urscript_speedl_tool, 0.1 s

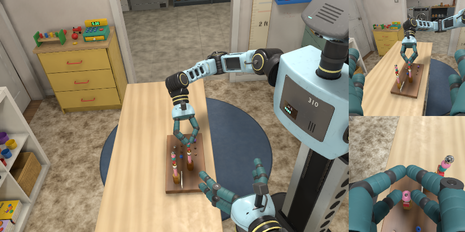R -16 748 719, 13 64 -76, -99 1 -16, 0, tips 19 -8 131, 19 6 131, -19 12 131, -19 -14 131. L 81 536 397, -28 10 96, 96 8 27, 112, tips 19 66 131, 19 -66 131, -19 -66 131, -19 66 131. Base. Camera 943, -6 66 75, 100 9 0

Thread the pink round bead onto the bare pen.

speedl(in_tool([0.000, 0.000, 0.000, 0.00, 0.00, 0.00]), a=5) # right
rq_move(215) # right
set_thumb([0.000, 0.000, 0.000]) # right
set_index([0.000, 0.009, -0.002]) # right
set_middle([0.000, 0.016, 0.000]) # right
set_ring([0.000, -0.013, 0.000]) # right
speedl(in_tool([0.000, 0.000, 0.000, 0.00, 0.00, 0.00]), a=5) # left
rq_move(0) # left
set_thumb([0.000, 0.000, 0.000]) # left
set_index([0.000, 0.000, 0.000]) # left
set_middle([0.000, 0.000, 0.000]) # left
set_ring([0.000, 0.000, 0.000]) # left
set_base([0.000, 0.000, 0.00])
